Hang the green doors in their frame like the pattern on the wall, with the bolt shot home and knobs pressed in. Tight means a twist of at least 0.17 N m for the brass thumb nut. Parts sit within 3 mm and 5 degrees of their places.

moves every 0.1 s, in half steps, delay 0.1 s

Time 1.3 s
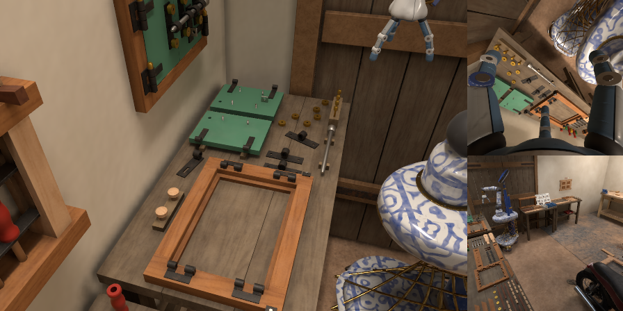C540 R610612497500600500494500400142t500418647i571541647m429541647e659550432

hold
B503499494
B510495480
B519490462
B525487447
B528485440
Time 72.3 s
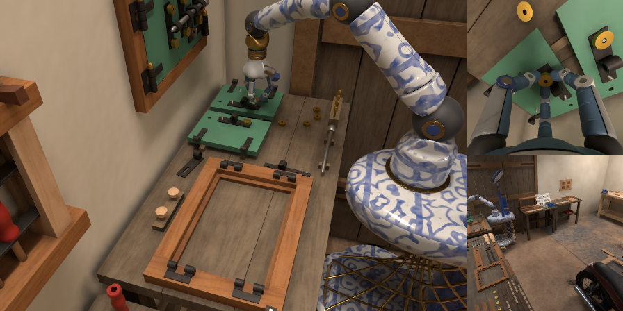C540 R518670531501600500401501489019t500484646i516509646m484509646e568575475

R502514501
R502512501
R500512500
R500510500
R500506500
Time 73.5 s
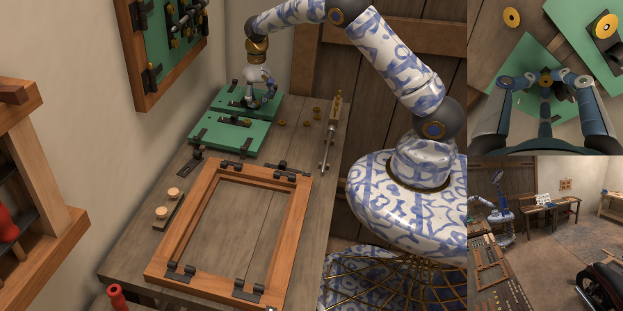C540 R518673531501600498402502517019t500484646i516508646m485509645e565577475

R500502500501560498500
R500502500500524500500
hold
hold
Rt500507497i491496496m506495497
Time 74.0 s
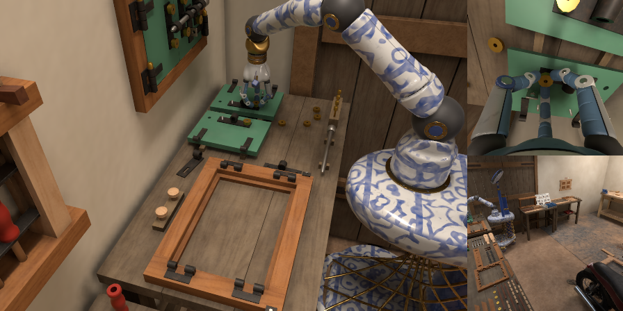C540 R518673531501600498419502558019t500483646i516508646m485509645e563578473

Rt500502499i497498499m502498499
Rt500499500i501500500m499500500
Rt500499500i501501500m499501500
Rt500498500i501501500m499501500
Rt500498500i502501500m498501500
Rt500497500i502501500m498502500
Rm498501500
Rt500497500i501501500
Rm499500501
Ri500501500m499501501
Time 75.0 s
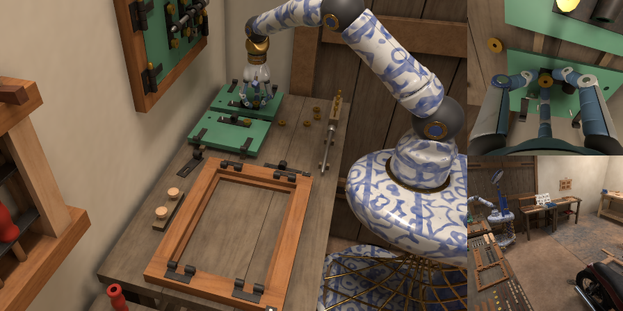C540 R518674531501600498419502558029t500477646i520510646m481511646e562578473

hold
Rm499500500
Rm499500500
hold
R500496500t500502500i498499500m502499500
R500480500503500500500t500508500i494497500m507496500
R500464497504492501500m506497500
R500472497503456503500t500510496i488493494m513493494
R500490500500416500500t500501500i499500500m502499500
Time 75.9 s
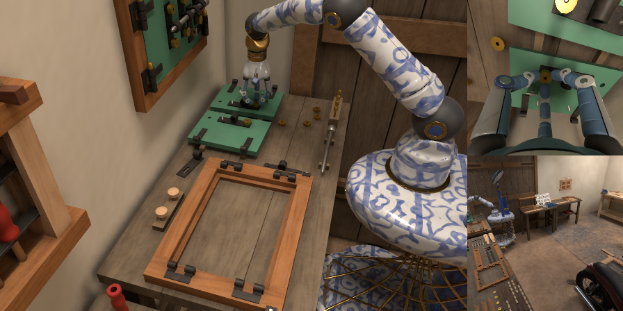C540 R518670531500600500418500557019t500483647i516509646m484509647e564576471

R499500502500396500500t500503501i498499501m502498501
R500500500500392500500t500500502i501501503
R501498498500390500500t500503501i498499502m502499501
R500500500500390500500t500508496i490494495m511494494
R500500500500392500500t500520488i476486482m525486482
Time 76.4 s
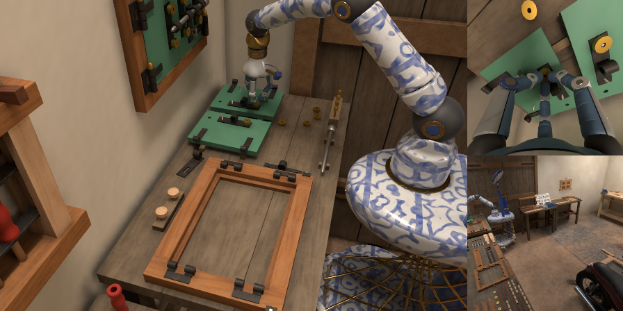C540 R518668531500600500404500471010t500487647i512507647m489506647e569574476

R500500500498392499500t500499501i500500501m499501501e512500516
R500500500498392499500
R498500499499392502500
R500500500499392502500i502501501
R500500500500390500500
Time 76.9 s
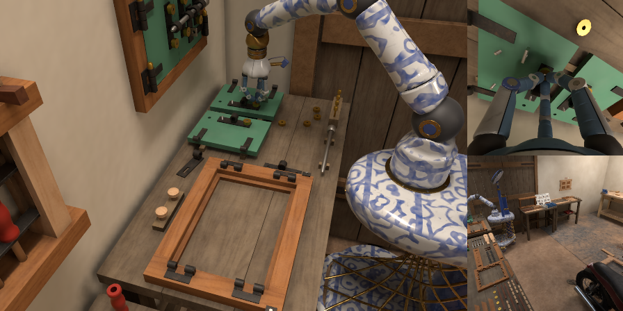C540 R518669531500600500472500404005t500489647i509505647m491505646e573573481

R500500500500390500500
R500498500499400502500
R500498500499436502500
R500500500500476500500
hold
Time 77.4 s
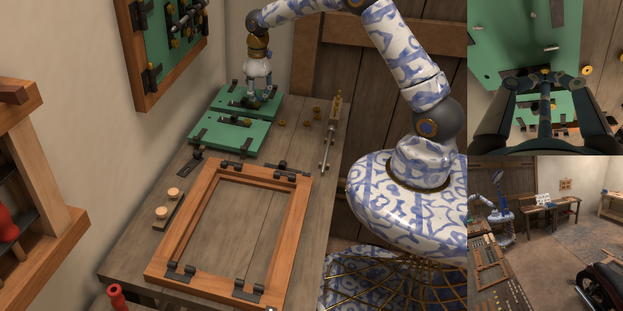C540 R518668531500600500556500417007t500489647i510506647m490506647e577573486

hold
R500510500
R500520500500508500500
R500518500500550500500
R501512498500594500500t500499500e479500479
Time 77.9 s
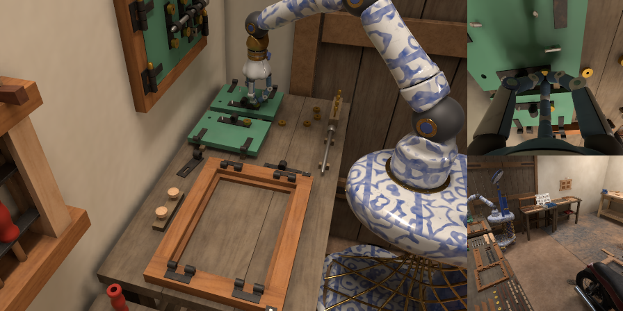C540 R518670531500600500556500417006t500489647i510506647m491506647e577574486

R501512498500618500500
R501512498498622499500m499500500
R502510501498622499500
R502510501500624497500
R501510498500624497500i500501501
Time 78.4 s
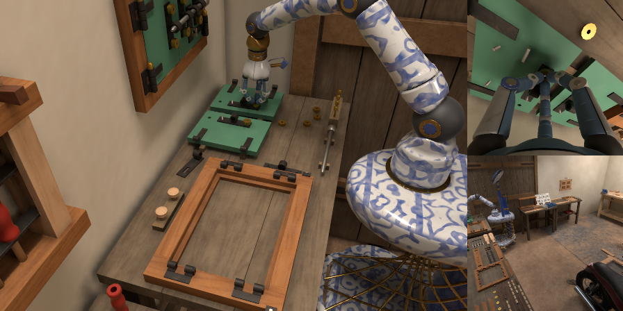C540 R518670531499600500462500408006t500489646i510505646m490506646e572574480

R501510498500624500500t500499501m499500501
R503510500500624500500
R502510501498622499500
R502510501498622499500t500498501i501501501e473514476
R501510498501624498500
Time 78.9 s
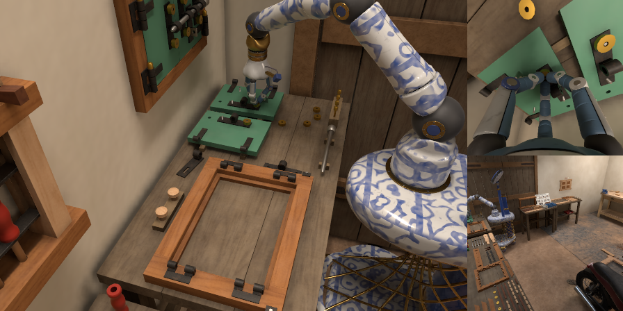C540 R518670531500600500400500494006t500489646i509505646m490506646e567575475

R501510498501624498500
R501510498498624499500
R503510500498624499500t500497501
R503510500500624500500i501501501
R501510498500622500500
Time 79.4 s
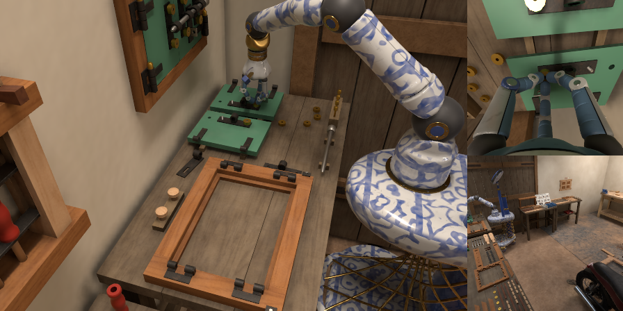C540 R518670531500600500451500587006t500489646i510505646m490506646e561577469

R501510498498622499500i501502501
R500510500500622497500e470526477
R500510500501624498500e471526475
R500510500500624500500e474524478
R500510500500624500500i502503501m498500501
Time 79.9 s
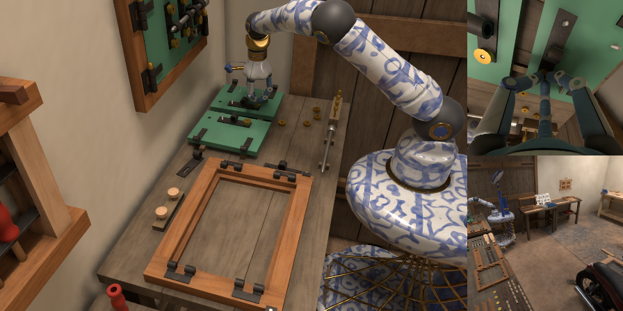C540 R518670531500600500556500583006t500489646i510505646m490506646e555582463

R500510500500622500500t500498502
R500510500501622498500i502503502
R500510500501624498500m498500502
R500508500500616500500
R502502501500574500500
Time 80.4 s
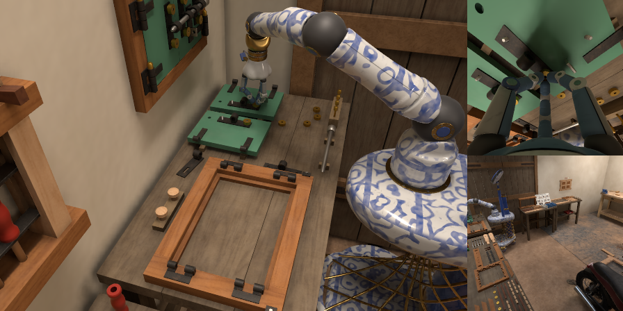C540 R518670531500600500599500486006t500489647i510506647m490506647e550587459

R500496503498520499500t500497501
R500494500498456499500t500499500e503496503
R500496500500408500500t500501499i500500499m499500500
R498498499500384500500t500502499i499499499m501500499
R500500500500380500500
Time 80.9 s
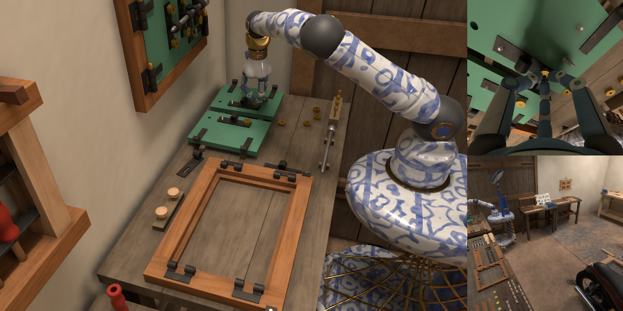C540 R518670531500600500599500488010t500487648i511507648m489506648e550587459

R500498500500378500500m501500499
R500498500500378500500
R500500500500378500500i500499500e518484516
R500500500499380502500
R501500498499380502500
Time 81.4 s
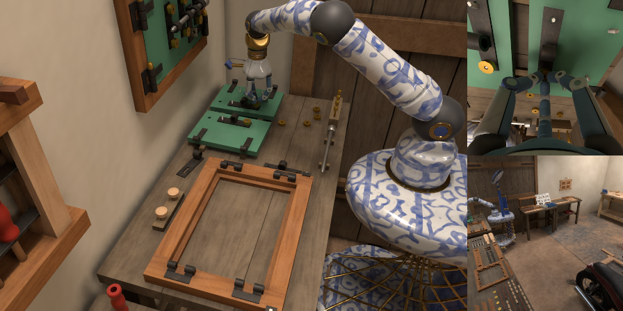C540 R518670531500600500554500584007t500488647i510506647m490505647e556581463

R502498501500380500500
R500500500500378500500
R500500500498378499500
R500500500498380499500e516492519
R500500500500380500500
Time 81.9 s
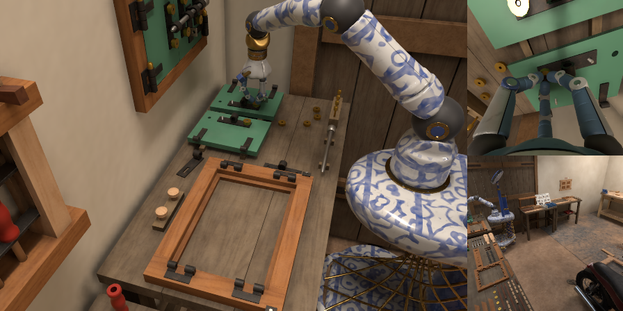C540 R518670531500600500449500586007t500488647i510506647m490505647e562577469

R500500500499378502500
R500498500499378502500
R500500500500380500500
R501500498500380500500
R500500500500380500500
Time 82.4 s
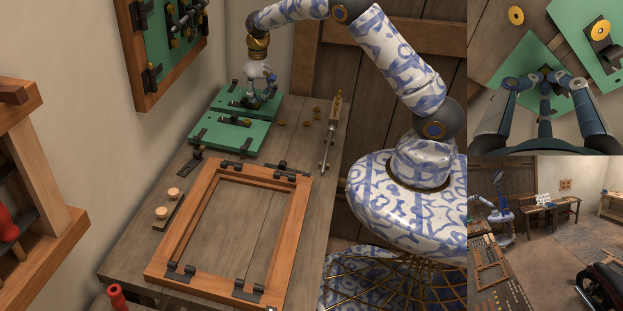C540 R518670531500600500400500492007t500488647i510506647m490505647e567574475

R500500500500378500500e514498517
R498500499498378499500
R500500497498378499500
R502500501500380500500
R500498500499380502500
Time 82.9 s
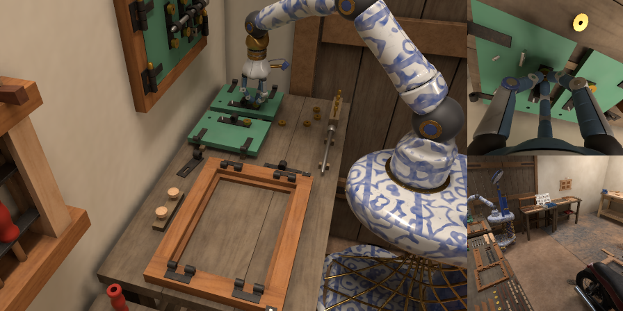C540 R518670531501600500474500403007t500488647i510506647m490505647e573574481

R500500500499380502500
R500500500500386500500
R500500500500428500500
R500500500500474500500
R500500500
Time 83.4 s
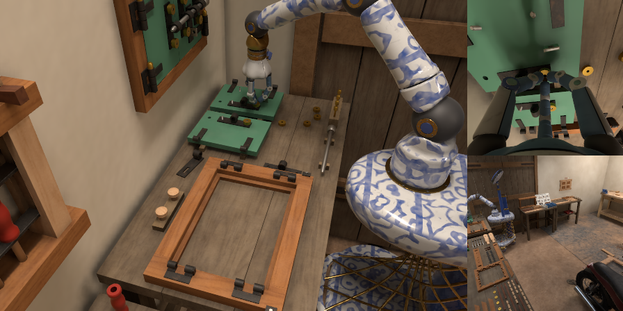C540 R518670531501600500557500418007t500488647i510506647m490505647e577574486

hold
hold
R500508500
R500514500500508500500
R500512500500548500500
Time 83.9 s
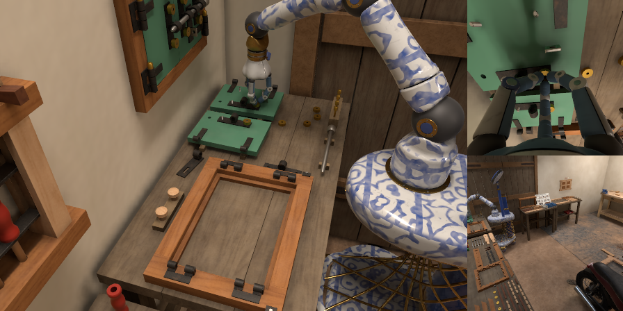C540 R518670531500600500557500418007t500488647i510506647m490505647e576574486

R500512500500594500500e480500480
R500510500500618500500e477502475
R500510500500624500500t500501499e477504478
R500510500500624500500e477504478
R502510501500622500500i499502501
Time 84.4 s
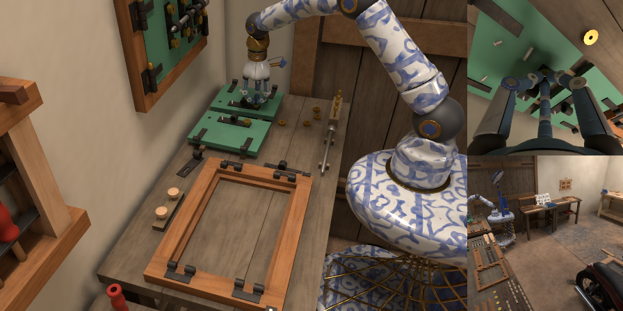C540 R518670531500600500472500404007t500488647i510505646m490506646e573574481

R502510501501622498500m499501501
R502510501500624497500
R500510500498624499500i500502501
R500510500500624500500
R500510500501624498500i500503501m499500501
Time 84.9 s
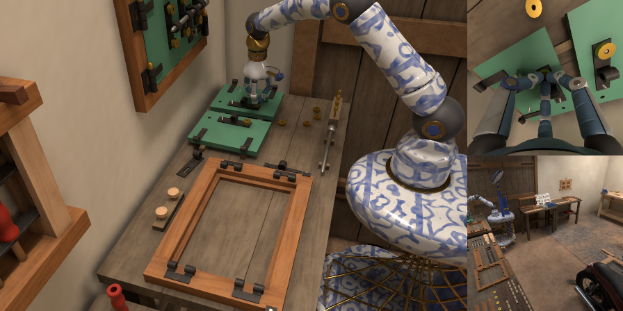C540 R518670531499600500401499483007t500488646i510505646m490506646e568575476

R502510501500624497500
R502510501498622499500m499499501e473516476
R502510501500622500500
R501510498501624498500i500503501
R501510498500624497500
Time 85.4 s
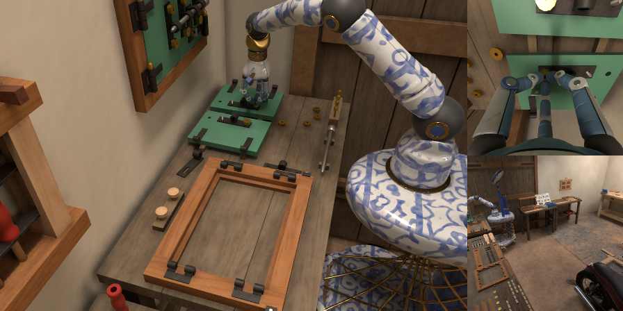C540 R518671531500600500441499581007t500489646i510505646m491506646e562577470

R502510501498624499500
R502510501500622500500i500504501
R500510500500622500500m498499501
R501510498500624500500e473524476
R500510500500624500500t500500501
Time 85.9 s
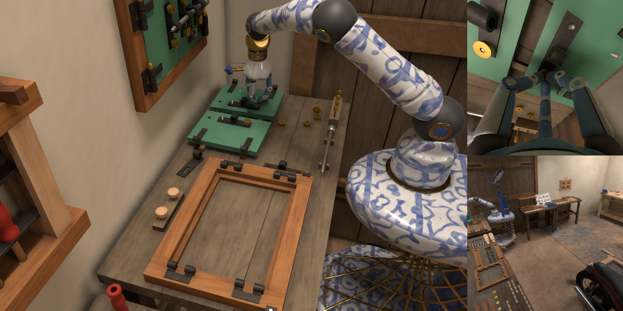C540 R518671531500600500547500588006t500489646i510505646m491506646e557581465

R500510500500624500500
R500510500500622500500i501504501
R500510500501622498500m497499501
R502510501500624497500t500499500i502502501
R502508501500616500500e479530484
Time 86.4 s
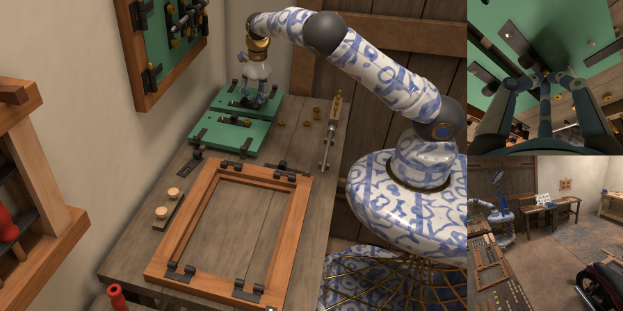C540 R518671531500600500600500497006t500489647i509508646m491506647e551586460

R502502501500574500500
R500494500500520500500i502501501
R500494500500456500500i502500501
R500496500500408500500i501499500m500501500
R500498500500384500500i500498499m502501499
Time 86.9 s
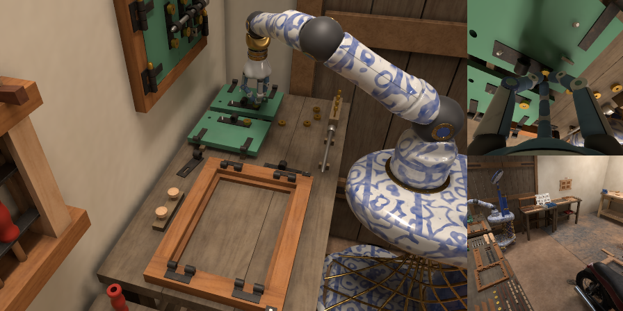C540 R518670531500600500597500477009t500489646i511508647m488505647e549588458

R500498500500380500500
R500498500500378500500i499499500e515482513
R500500500500378500500
R500500500500380500500
R500500500500380500500
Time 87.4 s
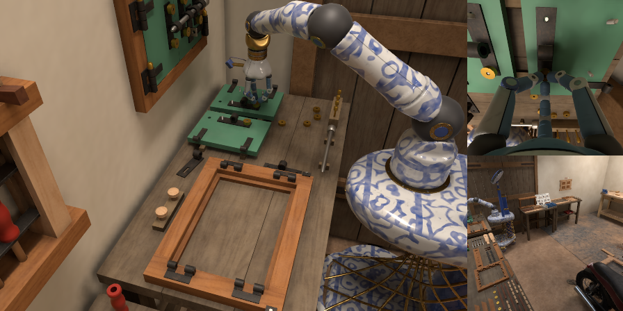C540 R518670531500600500555500584007t500489647i510506647m490506646e555582463

R500500500500378500500
R500500500500378500500
R501500498498380499500
R500498500498380499500e517490520
R500500500498378499500
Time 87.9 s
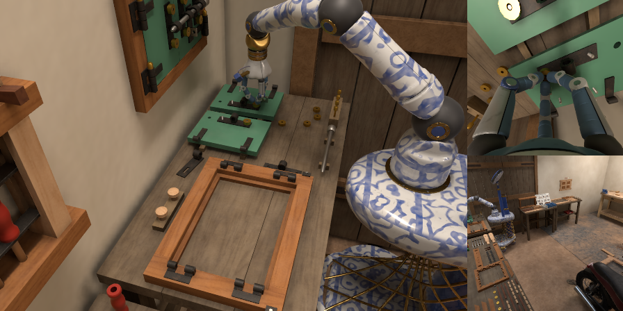C540 R518670531500600500459500591007t500489647i510506647m490506646e560578467

R500500500499378502500
R500500500499380502500
R500500500500380500500
R500500500500378500500
R500500500500378500500e516496519
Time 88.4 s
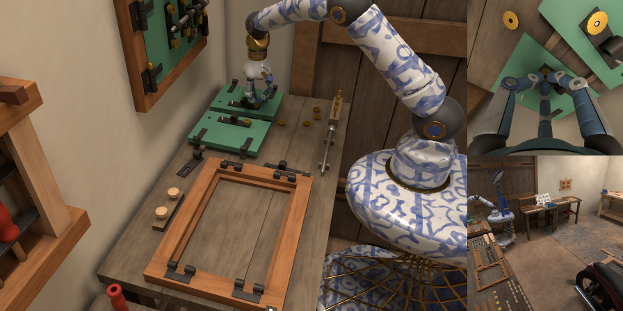C540 R518670531500600500400500492007t500489647i510506647m490506646e567575474

R500498500500380500500
R498498499498380499500
R500500500498380499500
R500500500499378502500
R501500498499378502500
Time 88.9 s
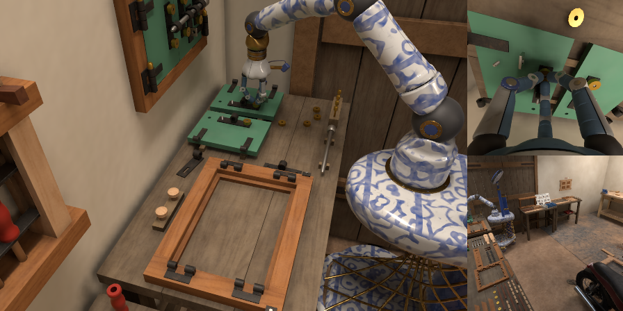C540 R518670531500600500463500407007t500489647i510506647m490506646e572574480

R501500498500380500500
R500500500500380500500e514500517
R500500500500386500500
R500500500500428500500
R500500500499474502500
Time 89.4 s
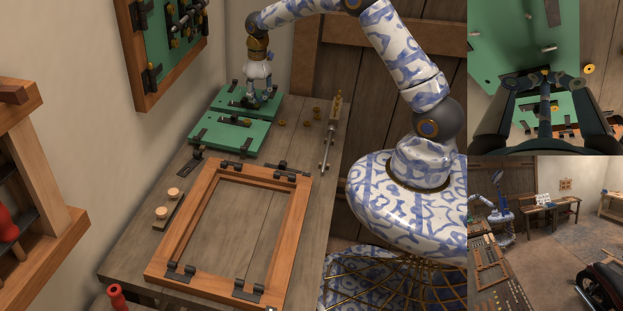C540 R518670531501600500556500417007t500488647i510506647m490506646e576574485

hold
hold
R500508500
R500516500500508500500
R502512501501550498500
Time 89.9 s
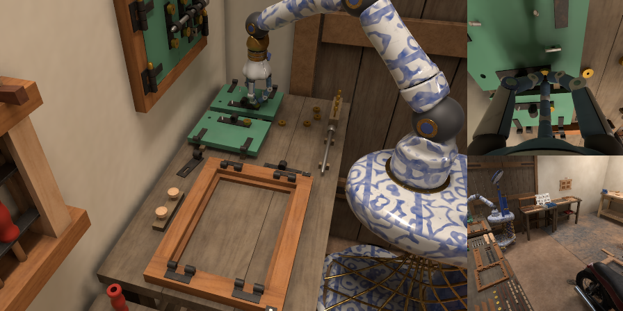C540 R518671531500600500557500418007t500489646i510506647m490506646e576574485

R500512500501594498500
R500510500500618500500
R500510500500622500500
R500510500498624499500m500500501
R500510500498624499500i501500501e473506476
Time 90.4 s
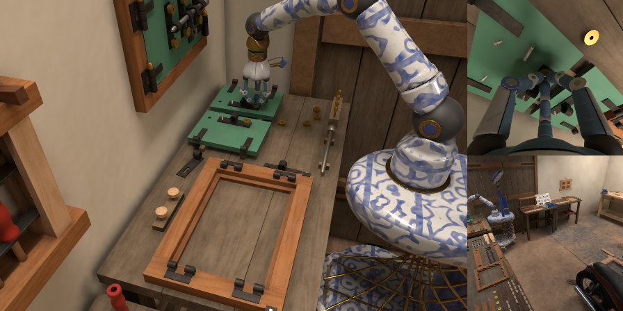C540 R518671531500600500472500404006t500489646i509506646m490506646e573574481

R502510501500624500500t500499501e473506474
R503512500501622498500
R503512500500622497500i501500501
R501512498498624499500i502500501
R501512498500624500500
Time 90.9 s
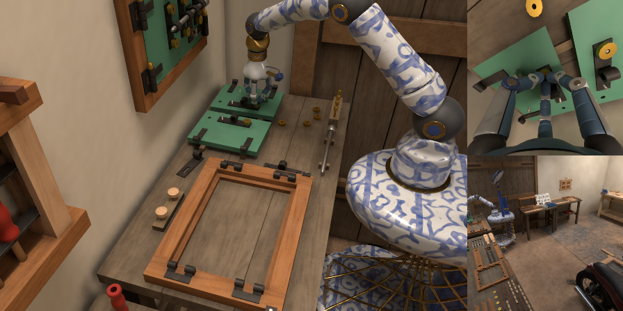C540 R518671531500600500401500483006t500489646i509506646m491506646e567575475

R501512498500624500500
R501512498498622499500t500498501m499499501
R501512498498622499500
R501512498498624499500m498499501e471520475
R501510498498624499500i502501501
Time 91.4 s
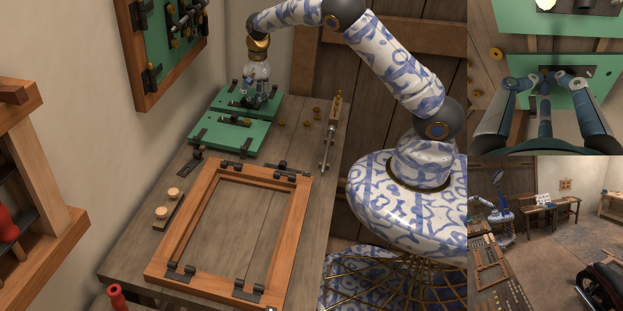C540 R518671531500600500451500587006t500489646i510505647m491506646e560578468

R501510498501624498500t500498501
R501510498501624498500
R500510500500622500500m497499501
R500510500500622500500
R498510499500624500500t500498501i501502501
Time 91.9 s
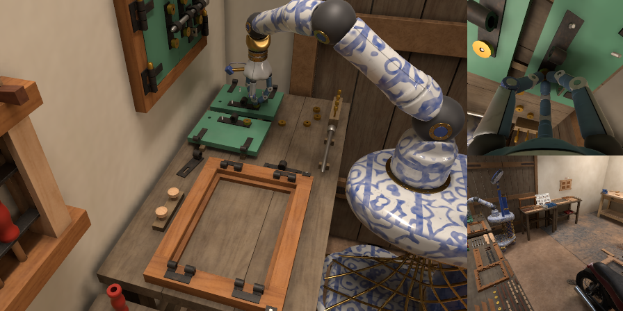C540 R518671531500600500547500588006t500489647i510505646m491506646e556581464

R498510499500624500500m496499501e473528479
R499510502500622500500e473532479
R499510502501622498500
R499510502501624498500i502502501
R499508502500616500500i502502501
